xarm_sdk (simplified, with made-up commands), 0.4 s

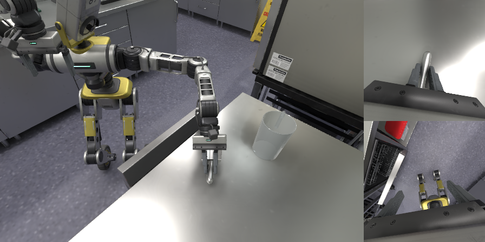R 341 18 1181, 0 0 -100, 0 -100 0, 110. L 564 524 929, 68 2 -73, -18 -96 -20, 22. Camera 930 402 1558, -69 4 -72, 4 100 1
right.set_servo_cartesian([341.0, 17.5, 1181.2, -179.9, 0.0, 0.1])
right.set_gripper_position(850)
left.set_servo_cartesian([564.4, 523.6, 929.3, -164.8, -40.7, -20.6])
left.set_gripper_position(167)

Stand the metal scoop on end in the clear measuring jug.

right.set_servo_cartesian([341.0, 17.5, 1181.2, -179.9, -0.1, 0.1])
left.set_servo_cartesian([564.6, 523.4, 929.7, -164.6, -40.2, -20.7])
left.set_gripper_position(325)
